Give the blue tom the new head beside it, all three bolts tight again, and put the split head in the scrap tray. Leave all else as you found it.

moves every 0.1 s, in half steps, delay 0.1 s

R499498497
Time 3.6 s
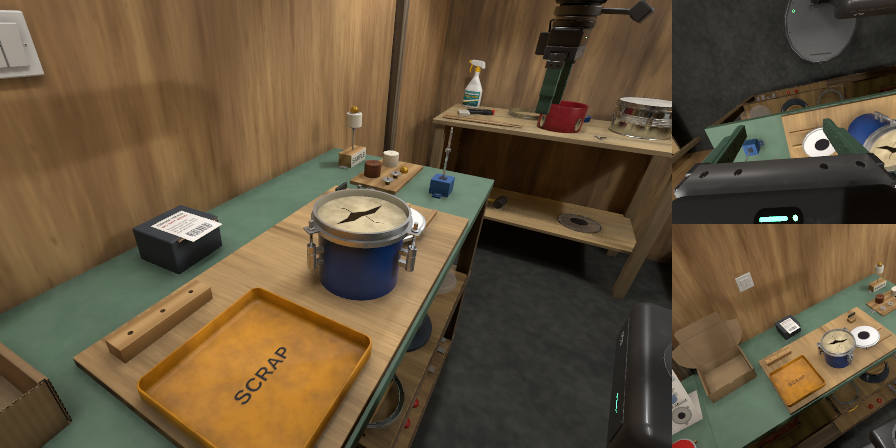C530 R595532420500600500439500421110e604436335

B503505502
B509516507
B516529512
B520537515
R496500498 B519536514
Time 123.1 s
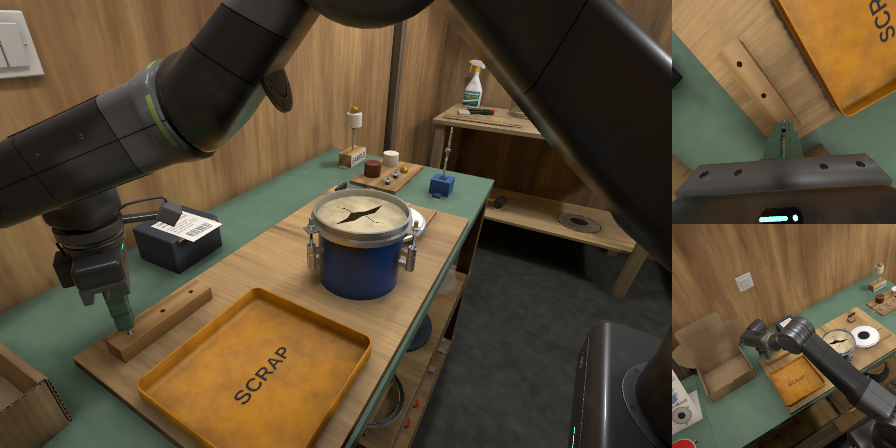C530 R424591338500600500549500413004e500487312

hold
hold
hold
hold
hold
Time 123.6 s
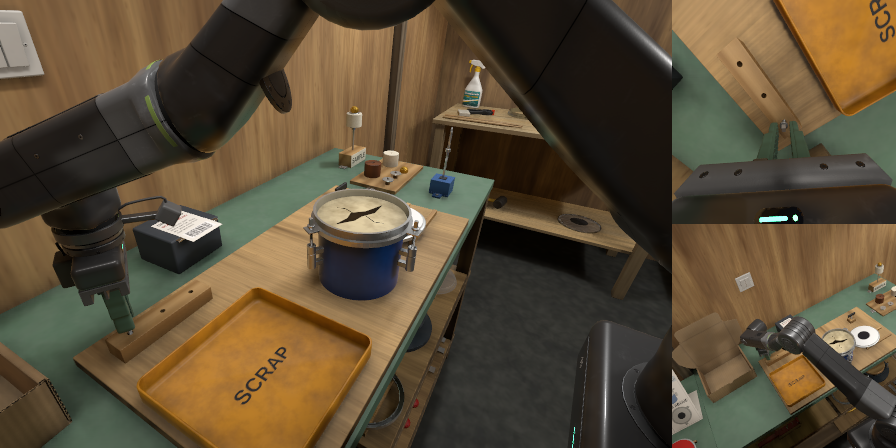C530 R424591338500600500549500413015e500487312

R504484502
R507470503
R526458511
R549452523
R571450537
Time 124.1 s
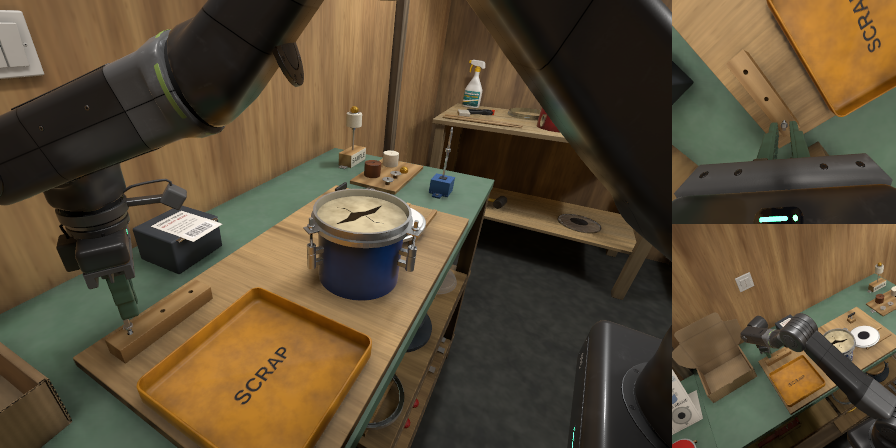C530 R427584340500600500549500413015e503483312

R589454545
R597456548500502500500
R597456548
R594456549
R594456549
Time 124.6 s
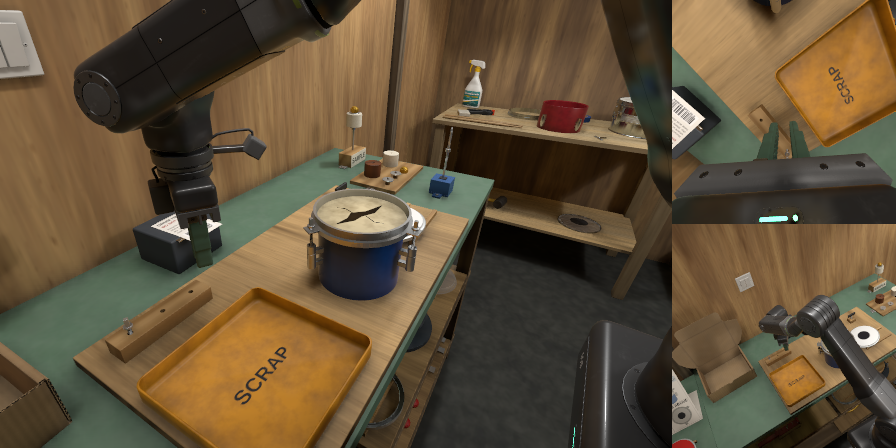C530 R452572353500600500548500412015e520464318

R595458548
R595458548
R593466547
R588478544
R572492535
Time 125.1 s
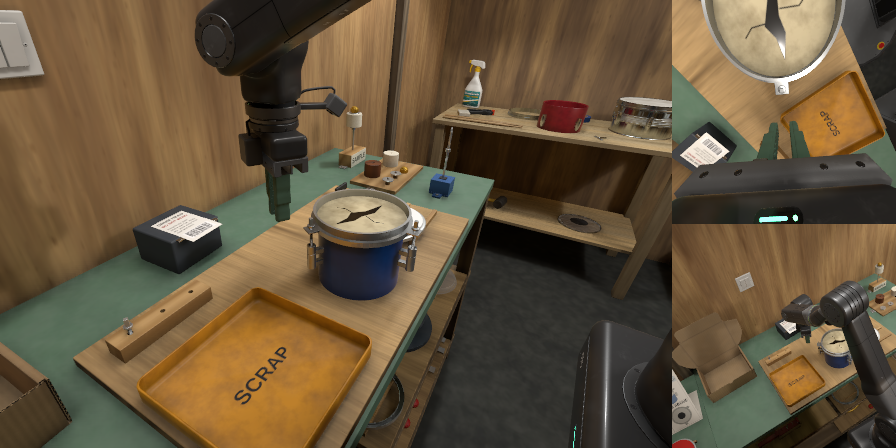C530 R480562368500600500548500412015e541449323

R550500526
R527502514
hold
hold
hold
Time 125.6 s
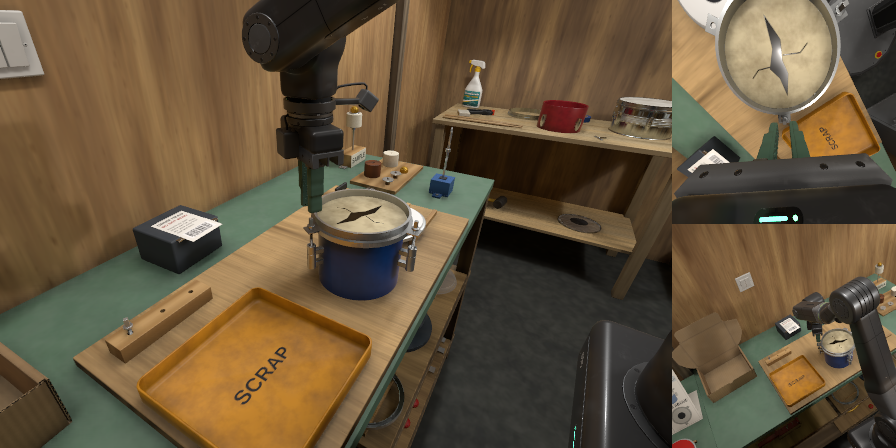C530 R486562371500600500548500412015e544448324

hold
hold
R501500498
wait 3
R501510498
R501522498
R501528498
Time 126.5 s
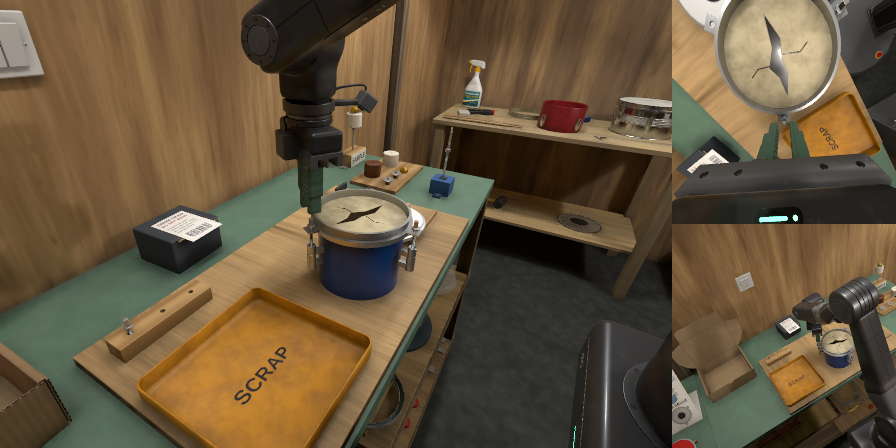C530 R486564371500600500548500412015e543449325

R503526499
R503516499
hold
hold
R503498499500498500485
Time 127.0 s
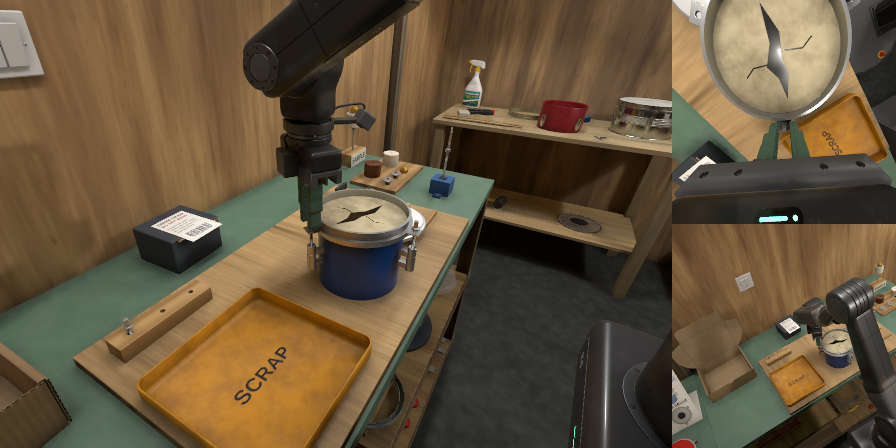C530 R486568371500600500548500412015e541450326

hold
hold
hold
hold
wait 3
R501496498502494501500
